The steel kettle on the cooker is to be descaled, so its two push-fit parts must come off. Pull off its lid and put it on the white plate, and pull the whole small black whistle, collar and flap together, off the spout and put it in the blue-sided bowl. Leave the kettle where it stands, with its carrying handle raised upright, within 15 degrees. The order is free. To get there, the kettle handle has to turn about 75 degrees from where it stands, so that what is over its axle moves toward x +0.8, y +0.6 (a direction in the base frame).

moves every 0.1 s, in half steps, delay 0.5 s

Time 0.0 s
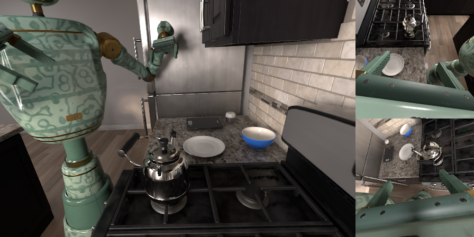C521 R427508347564566538523531408110e337518321 L483507466495563422403516519110e452532533

hold
L500496471497500502500
L501490430490498507500
L502484398485498510500
L502482388482498509500
L501484386484496508500
R498498501 L501484389487494509500e548508439
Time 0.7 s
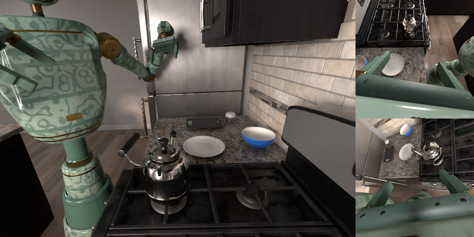C521 R427508347564566538523531408110e337518321 L483507466495563422403516519110e452532533

L502484391488494508500
L503484390490492507494
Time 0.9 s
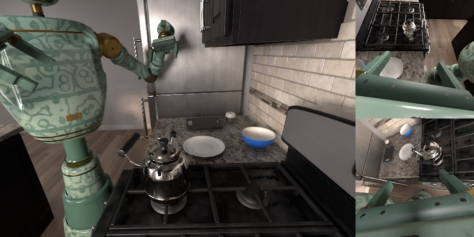C521 R427508347564566538523531408110e337518321 L483506454493558419402513517110e458533527

L505486389493492507500
L504486391496490505487
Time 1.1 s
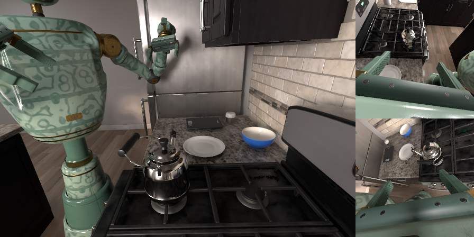C521 R427508347564566538523531408110e337518321 L484505445492555417402511516110e461534524

L506486393498490504500e549480422
L506486393501488504489e545480412
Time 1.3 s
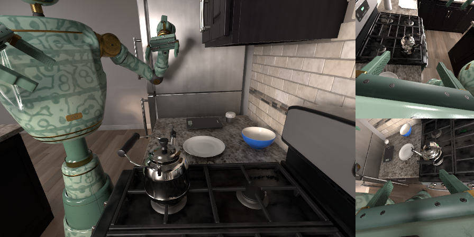C521 R427508347564566538523530408110e337518321 L484503431492551414401508514110e469534515

L506488393503488505500e542474405
L506488393507486503489e537468401
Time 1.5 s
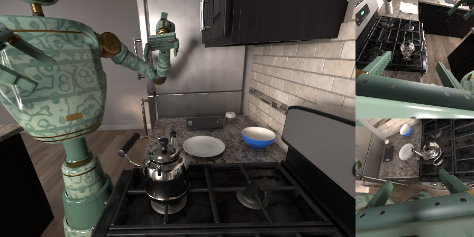C521 R427508347564566538523531408110e337518321 L484502422493549413401506511104e471533512

L507488395510486501500
L507488395512484499489
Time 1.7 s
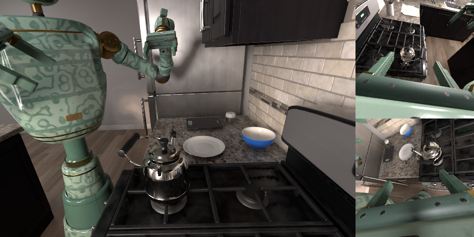C521 R427508347564566538523531408110e337518321 L485501408495548413400503507093e479530501

L507490395513484501500
L507490395516484502500e515434403
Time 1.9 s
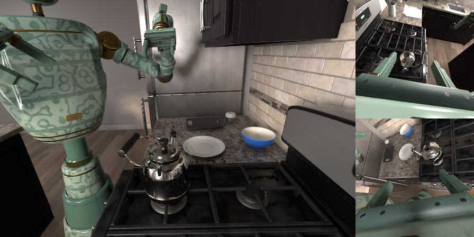C521 R427508347564566538523530408110e337518321 L485499397498550413400501503082e483527491

L506492422512486499500e512438439
L503494464
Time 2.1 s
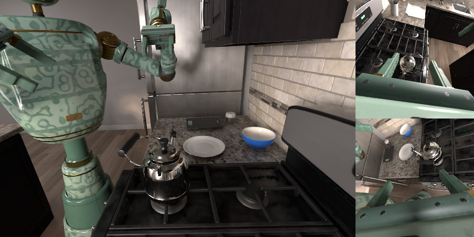C521 R427508347564566538523531408110e337518321 L486499389500552415400500500071e485525486

hold
hold
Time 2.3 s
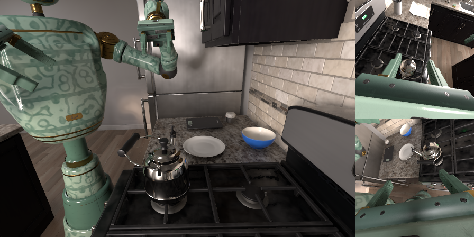C521 R427508347564566538523531408110e337518321 L486498378505556417400500495060e488520475

hold
hold
